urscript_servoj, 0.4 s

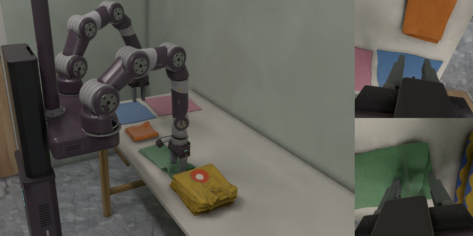R joints -11 52 27 95 35 5 -29, 402 -112 799, 0 5 -100, 8 -100 -5, 58. L joints 23 26 36 89 0 29 -112, 417 342 940, -1 0 -100, -100 -2 1, 38. Torso joints 776. Base. Camera -257 -1280 1648, 44 79 -42, 88 -47 3
servoj([-0.1884, 0.9159, 0.4755, 1.6645, 0.6065, 0.0903, -0.4980]) # right
rq_move(99) # right
servoj([0.4047, 0.4585, 0.6249, 1.5542, -0.0012, 0.5089, -1.9498]) # left
rq_move(153) # left
set_torso([0.776])
set_base([0.000, 0.000, 0.0000])

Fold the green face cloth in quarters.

servoj([-0.1900, 0.9267, 0.4864, 1.6458, 0.6138, 0.0886, -0.5038]) # right
rq_move(107) # right
servoj([0.4039, 0.4595, 0.6244, 1.5531, -0.0020, 0.5095, -1.9484]) # left
